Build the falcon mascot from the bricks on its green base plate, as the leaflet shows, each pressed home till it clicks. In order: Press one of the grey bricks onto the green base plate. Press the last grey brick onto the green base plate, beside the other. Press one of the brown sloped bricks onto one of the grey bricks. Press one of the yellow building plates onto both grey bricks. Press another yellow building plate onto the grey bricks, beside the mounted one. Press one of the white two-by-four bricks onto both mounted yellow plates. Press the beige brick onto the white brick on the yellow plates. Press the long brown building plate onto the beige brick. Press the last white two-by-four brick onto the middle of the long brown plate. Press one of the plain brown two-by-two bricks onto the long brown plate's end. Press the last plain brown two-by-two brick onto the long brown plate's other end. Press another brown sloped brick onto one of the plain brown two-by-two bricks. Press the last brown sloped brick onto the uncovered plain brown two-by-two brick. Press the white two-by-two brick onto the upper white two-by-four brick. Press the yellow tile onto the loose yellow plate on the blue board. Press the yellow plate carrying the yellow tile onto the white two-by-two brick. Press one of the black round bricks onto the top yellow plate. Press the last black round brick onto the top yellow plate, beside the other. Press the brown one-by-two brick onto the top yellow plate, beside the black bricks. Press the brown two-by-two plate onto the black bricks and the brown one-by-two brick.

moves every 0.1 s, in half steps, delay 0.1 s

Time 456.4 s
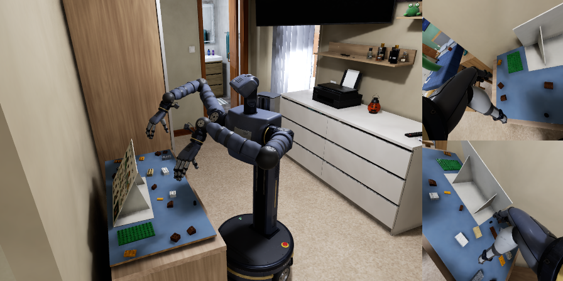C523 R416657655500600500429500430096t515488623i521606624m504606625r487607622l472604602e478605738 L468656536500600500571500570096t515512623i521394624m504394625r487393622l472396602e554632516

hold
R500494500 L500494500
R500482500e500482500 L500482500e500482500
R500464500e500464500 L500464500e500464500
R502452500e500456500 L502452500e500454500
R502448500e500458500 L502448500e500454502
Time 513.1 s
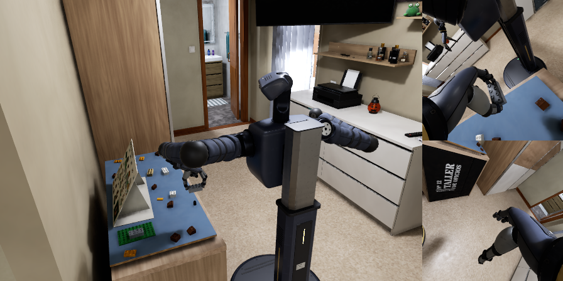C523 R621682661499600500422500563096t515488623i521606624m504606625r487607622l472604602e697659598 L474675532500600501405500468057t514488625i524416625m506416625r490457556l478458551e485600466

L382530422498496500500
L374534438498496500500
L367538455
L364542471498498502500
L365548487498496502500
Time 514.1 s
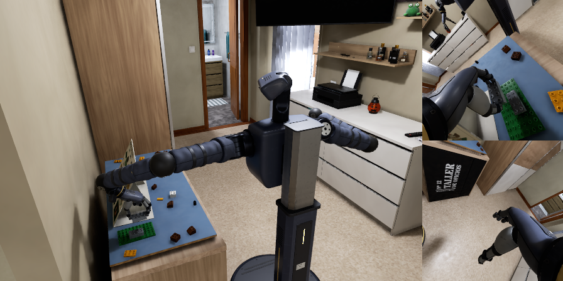C523 R620682661500600500422500563096t515488623i521606624m504606625r487607622l472604602e697659598 L411700516501600501407501462057t514488625i524416625m506416625r490457556l478458551e454619485

L470560508
L488546503
L498526500
hold
hold
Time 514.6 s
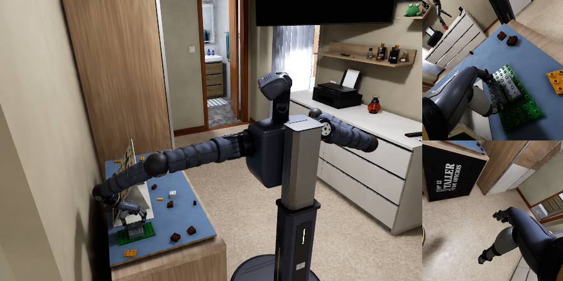C523 R620682661500600500422500563096t515488623i521606624m504606625r487607622l472604602e697659598 L405712517500600500407500462057t515488625i524416625m506416625r490457556l478458551e446626497

hold
L502502496
L503504492500502500500
L503504492
L502504494
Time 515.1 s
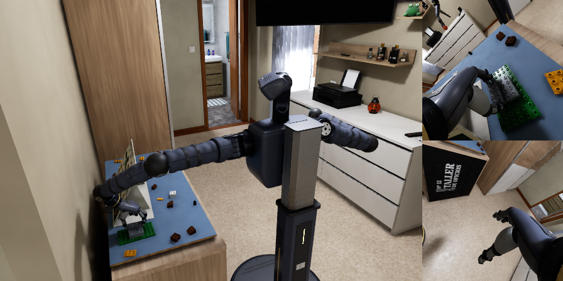C523 R620682661500600500422500563096t515488623i521606624m504606625r487607622l472604602e697659598 L406712516500600500407500463057t515488625i524416625m506416625r490457556l478458551e446625496

L502504498
L500506500
L500506500
L500506500
L500512500
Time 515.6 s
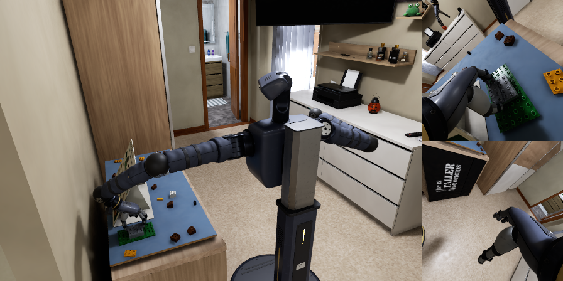C523 R620682661500600500422500563096t515488623i521606624m504606625r487607622l472604602e697659598 L406713516500600500407500463057t516488625i524416625m506416625r490457556l478458551e446626497

L500520500
L500526500
L500534500
L498532500
hold
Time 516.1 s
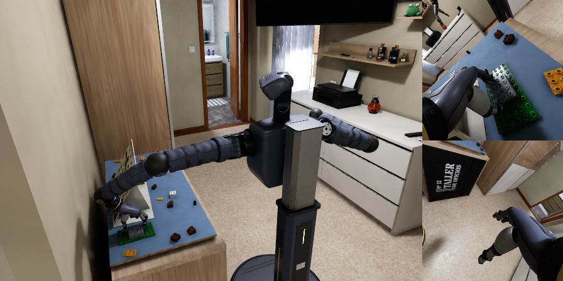C523 R621682661499600500422499563096t515488623i521606624m504606625r487607622l472604602e697659598 L406715516500600500407500463057t515490624i524418625m506418624r490457556l478458551e445626498

L498520498
L496510498
L498506498
L498502498
hold
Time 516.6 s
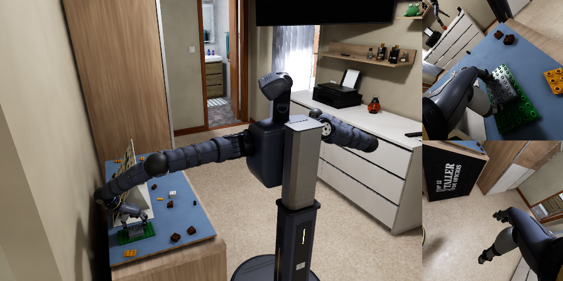C523 R621682661500600500422500563096t515488623i521606624m504606625r487607622l472604602e697659598 L406715516500600500407500463057t515490624i524417625m506418624r490457556l478458551e446626498

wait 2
L498502500t501477497i499511499m500511498
L498500500t500499500i500500501m500501500
L500496500t500501500i500498500m500499500
L502490498t500502500i500497500m500498500
L506472494500502500500t500503500i500497500m500497500
